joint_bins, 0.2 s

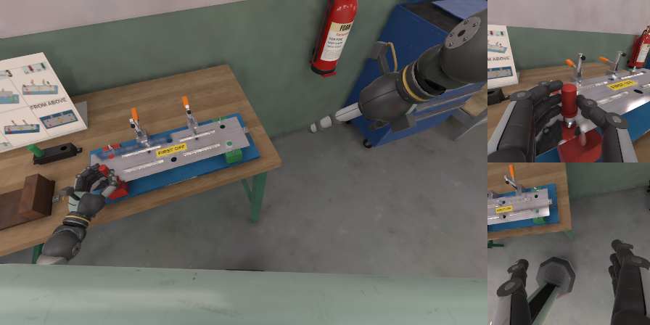R joints 121 64 -94 138 -77 9 -121, 452 -208 365, 37 23 -90, 34 -93 -10, 126, tips 0 -75 145, 23 74 147, 0 74 147, -23 74 147. L joints -21 0 50 103 -51 8 95, 456 461 107, 100 -5 -7, -5 -100 -7, 17, tips 0 18 144, 23 -18 146, 0 -17 146, -23 -18 146. Torso joints 811. Base. Camera 122 1 704, 54 2 -84, 3 -100 0

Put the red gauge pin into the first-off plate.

128 128 128 128 128 128 128 255 128 128 128 128 128 128 128 128 128 128 128 128 128 128 127 125 128 130 126 5 128 128 128 128 128 128 128 128 128 128 128 128 128 128 128 128
